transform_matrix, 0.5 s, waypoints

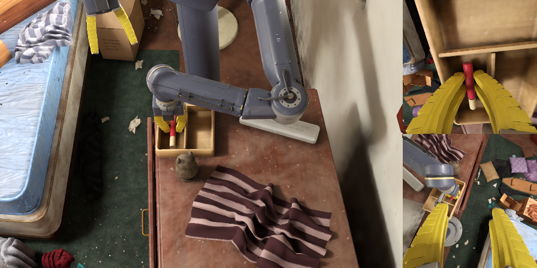R 465 1 1239, 40 37 -84, 68 -74 0, 86. L 479 158 939, 0 0 -100, -44 90 0, 15. Camera 1120 673 2255, -43 -27 -86, -45 89 -6
right matrix: 0.619 0.676 0.400 0.465 0.568 -0.737 0.366 0.001 0.542 0.001 -0.840 1.239; gripper: 0.086
left matrix: -0.898 -0.441 -0.001 0.479 -0.441 0.898 0.000 0.158 0.001 0.001 -1.000 0.939; gripper: 0.015

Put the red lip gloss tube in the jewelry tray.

right matrix: 0.617 0.675 0.404 0.465 0.567 -0.737 0.367 0.001 0.546 0.002 -0.838 1.239
left matrix: -0.895 -0.446 0.001 0.479 -0.446 0.895 0.003 0.158 -0.002 0.002 -1.000 0.939; gripper: 0.030
